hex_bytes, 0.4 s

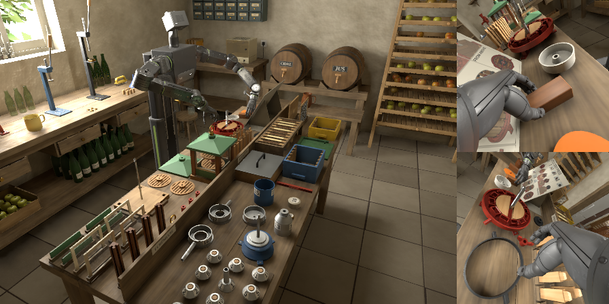R -118 728 1737, 0 100 0, 82 0 58, 57, tips 13 4 105, 20 74 106, 5 74 105, -8 34 55, -18 33 50. L 133 876 2223, -21 98 4, 20 0 98, 31, tips 13 -16 104, 20 -59 105, 6 -60 105, -8 -34 51, -17 -33 46. Base. Camera 907, -1 47 88, 100 2 0

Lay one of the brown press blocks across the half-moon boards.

80080080080080080048E8008008008008008008008008008008008008008008008117FD7B07FC80180DCD98008008008008008008008008008027F67DD7FB7F27EC800800800
